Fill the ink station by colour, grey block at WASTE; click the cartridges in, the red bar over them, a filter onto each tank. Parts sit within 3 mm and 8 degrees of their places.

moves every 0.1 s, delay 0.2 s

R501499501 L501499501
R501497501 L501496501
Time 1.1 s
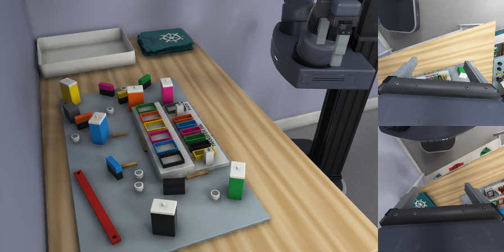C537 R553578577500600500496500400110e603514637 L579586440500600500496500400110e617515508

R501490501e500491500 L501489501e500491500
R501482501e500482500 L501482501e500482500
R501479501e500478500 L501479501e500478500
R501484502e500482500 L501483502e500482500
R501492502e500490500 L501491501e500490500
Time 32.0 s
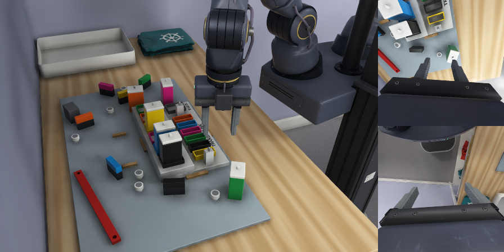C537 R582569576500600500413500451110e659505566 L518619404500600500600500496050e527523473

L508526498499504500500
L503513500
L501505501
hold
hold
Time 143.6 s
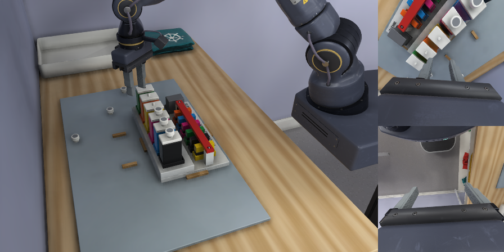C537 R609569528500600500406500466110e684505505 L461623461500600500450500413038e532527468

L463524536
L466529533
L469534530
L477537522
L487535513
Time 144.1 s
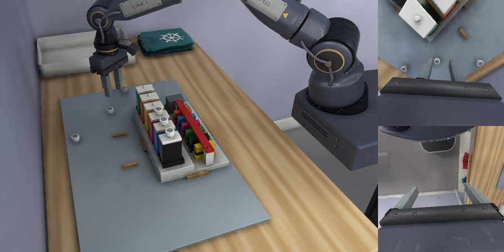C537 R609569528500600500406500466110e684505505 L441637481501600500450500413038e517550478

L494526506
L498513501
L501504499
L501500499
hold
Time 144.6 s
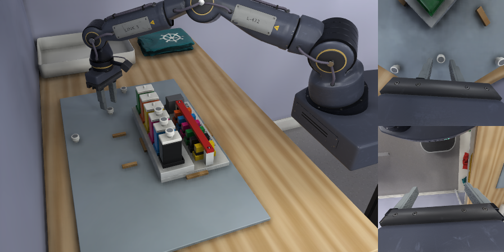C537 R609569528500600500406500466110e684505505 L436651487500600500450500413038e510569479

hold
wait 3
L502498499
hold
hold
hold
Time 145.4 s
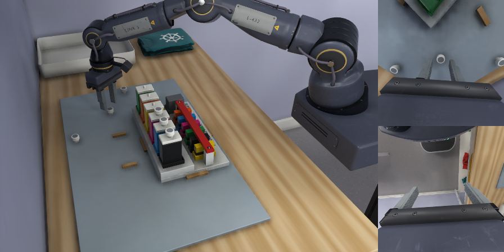C537 R609569528500600500406500466110e684505505 L436652487500600500450500413038e510569479

L502507500
L502514500
L502515499
L501511499
hold
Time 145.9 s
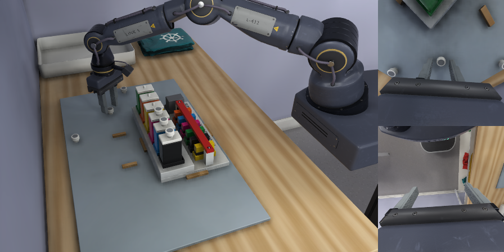C537 R609569528500600500406500466110e684505505 L436656487500600500450500413038e510571479

L501500500
L501499500500500501472
hold
hold
hold
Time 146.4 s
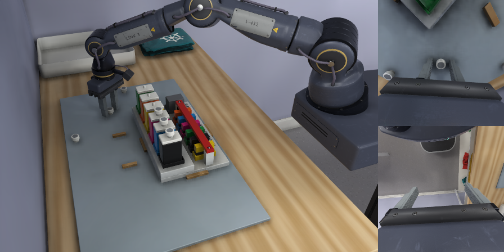C537 R609569528500600500406500466110e684505505 L436658487499600500450500413036e510572479

hold
hold
L502497499
L502487499
L502474499
L507459497
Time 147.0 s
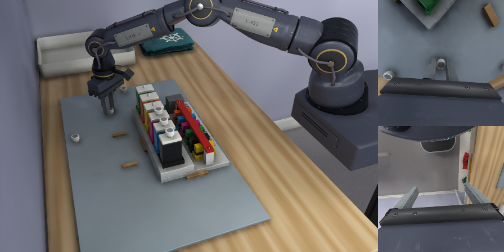C537 R609569528500600500406500466110e684505505 L436657486499600500450500413020e510572479

L514451493
L522451488e519453501
L530456484
L537464480
L543471476
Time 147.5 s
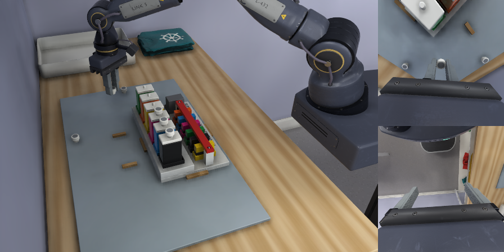C537 R609569528500600500406500466110e684505505 L443635483499600500450499413020e516553479

L545477475
L545481475
L539494479
L530507483
L517512491
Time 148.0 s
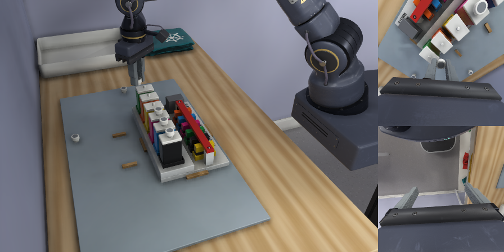C537 R609569528500600500406500466110e684505505 L465622470499600500450499413020e533527472

L506510497
hold
hold
hold
hold
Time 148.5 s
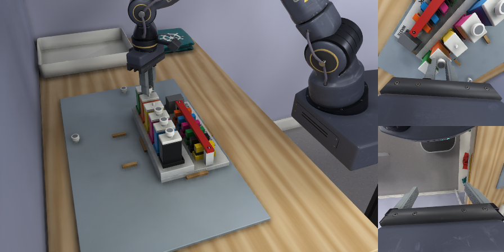C537 R609569528500600500406500466110e684505505 L471627467499600500450499413020e536524470

L501502500
L501504500500500499500
L501505500
L501506500
L501507499
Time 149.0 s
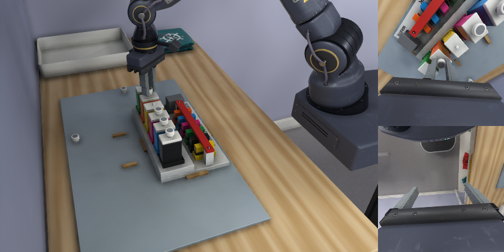C537 R609569528500600500406500466110e684505505 L471628467500600500450500413020e535525470

L501507499
L501510499
L501513499
L501514499
hold
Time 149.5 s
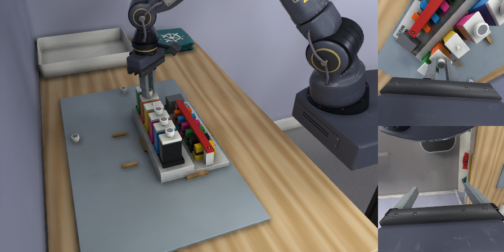C537 R610569528500600500406500466110e684505505 L471629467500600500450500413020e534526471

hold
L502507499
L502502499500501499512
L502501499
L502500499500500500500
hold
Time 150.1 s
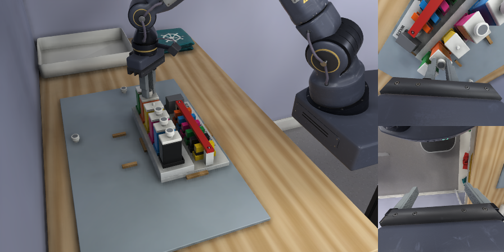C537 R609569528500600500406500466110e684505505 L471630467500600500450500414020e534526470

L501497500
L501487501
L499476504
L491474518501500501500
L481478534501500502506
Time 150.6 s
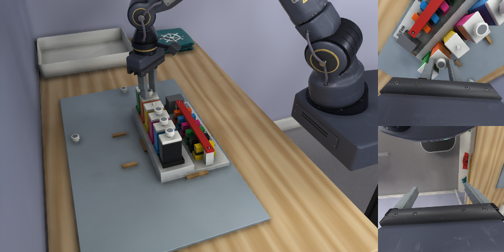C537 R609569528500600500406500466110e684505505 L471628467500600500450500414032e535525470

L477496543501500503500
L476512545502500503500
L475521546502500503500e481529528
L475524544502500503500
L476524543502500503500
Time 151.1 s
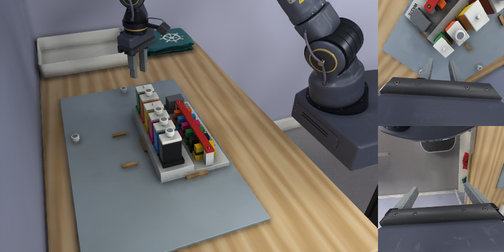C537 R609569528500600500406500466110e684505505 L461623485497600502450500414038e533529477

L476525543502500503500
L477527543502500503500
L478530540501500503500
L484531529501500503500
L490532520
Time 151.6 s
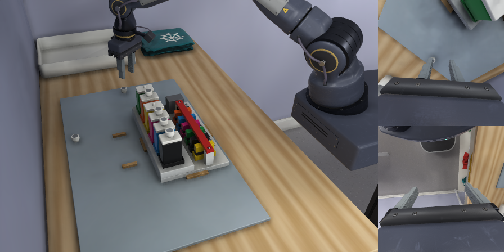C537 R609569528500600500406500466110e684505505 L447637510493600505450500414038e523549490

L495523509501500502500
L499513503
L500504499
L501500499
hold
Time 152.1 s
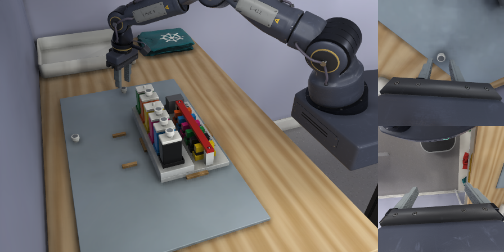C537 R609569528500600500406500466110e684505505 L442651520490599506450500414038e518564494

hold
L501506500
L501514500
L501515499
L501511499501499500472
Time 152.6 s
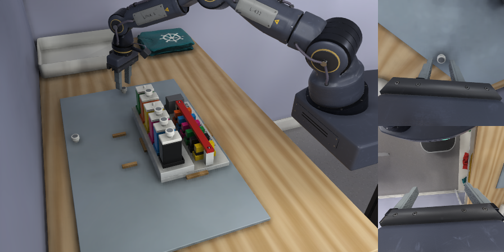C537 R609569528500600500406500466110e684505505 L442654520489599506450500414038e518565494

L501504499
hold
hold
hold
hold
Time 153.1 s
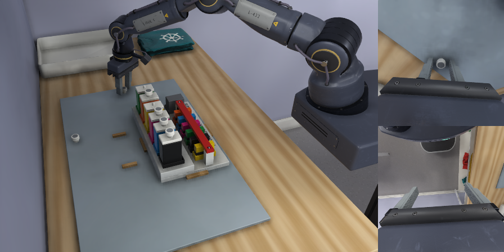C537 R609569528500600500406500466110e684505505 L442658520489599507450501413030e517568494

L501497499
L502487499
L503474496
L509461487
L516455477
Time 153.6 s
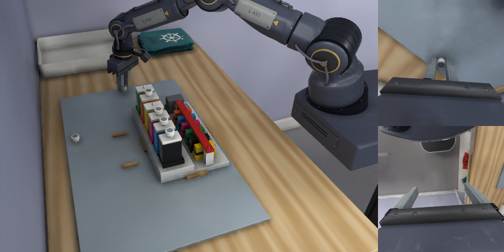C537 R609569528500600500406500466110e684505505 L442654520489599507450501413020e517567494

L521457467e519451488
L525465460
L527469457
L528472456
L529472455
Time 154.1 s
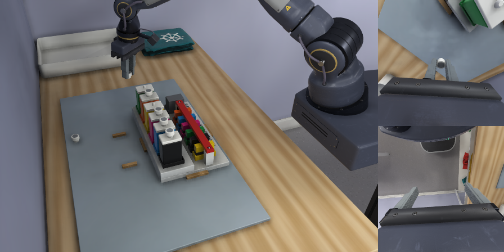C537 R609569528500600500406500466110e684505505 L451634504489599507450501413020e526543488

L528475457
L524488463
L518502471
L510508483
L504508494
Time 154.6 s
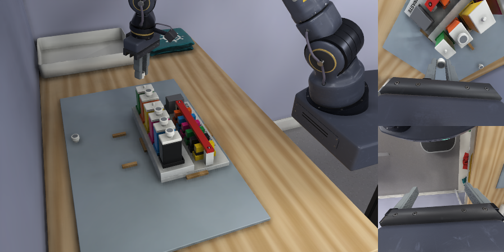C537 R609569528500600500406500466110e684505505 L465623481489599507450501413020e537524473

L502505499
L501501500
hold
hold
hold
L501500500499501501500
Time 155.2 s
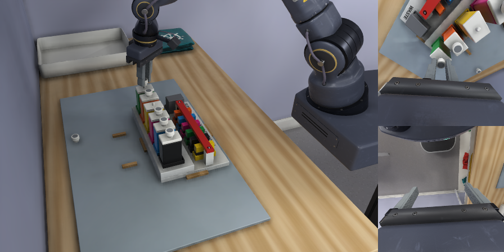C537 R609569528500600500406500466110e684505505 L466627478489599507450501413020e537524472

L500502500
L501505500
L501506500
L501507500
L501507499
L501510499
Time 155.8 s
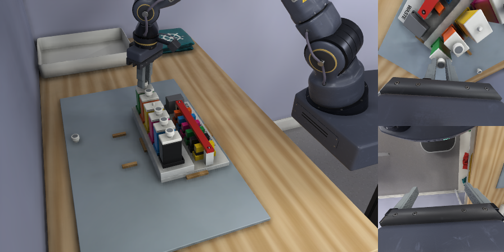C537 R609569528500600500406500466110e684505505 L466629479489599506450499414020e536524472

L502513499
hold
hold
hold
L501506500
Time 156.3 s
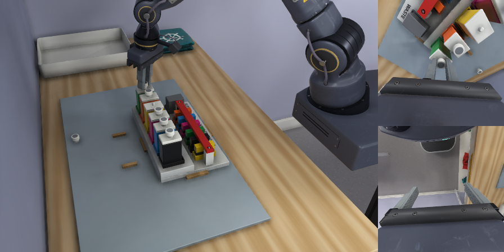C537 R610569528500600500406500466110e684505505 L466629479488599507450499414020e536525472

L501501500499500498512
L501500499
L502500499500500500500
L502500499
hold
hold
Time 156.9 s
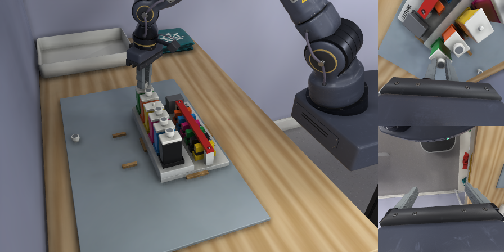C537 R609569528500600500406500466110e684505505 L466629479489599506450500414026e536525472

L501496499
L501486499
L500475499500499500500
L492468494500496501500
L481469488500493502506
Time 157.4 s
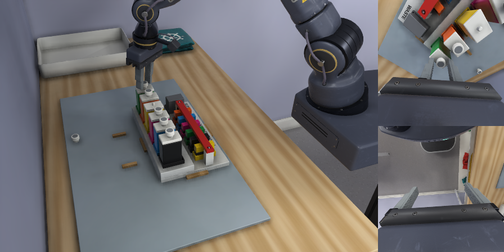C537 R609569528500600500406500466110e684505505 L466627479489599506450500414032e537524472

L470493482501490502500
L462517477501488503500
L459529475501487503500
L458530474501487503500
L459530474501487504500
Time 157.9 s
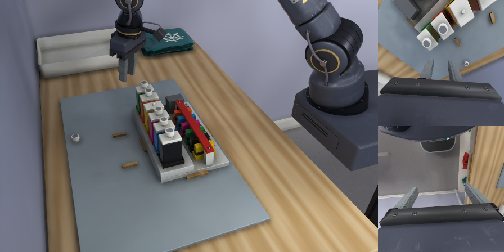C537 R609569528500600500406500466110e684505505 L453621472485599505463499407038e532528471

L458531474501487504500
L458531474501487504500
L459531475501488504500
L466530479500489503500
L474528483500491503500
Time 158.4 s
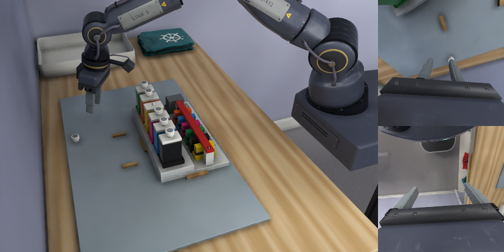C537 R609569528500600500406500466110e684505505 L429637458479598502487499401038e514552469

L486520491
L496513496
L500505499500499501500
hold
hold
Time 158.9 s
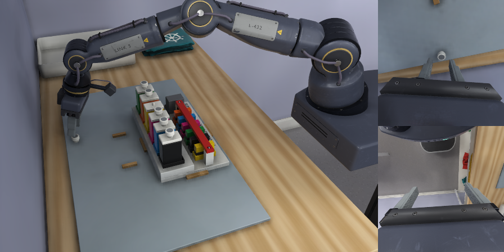C537 R609569528500600500406500466110e684505505 L417650451476597499499499400038e506572463

hold
L501507499501500500500
L501515498
L502516499
L502512500
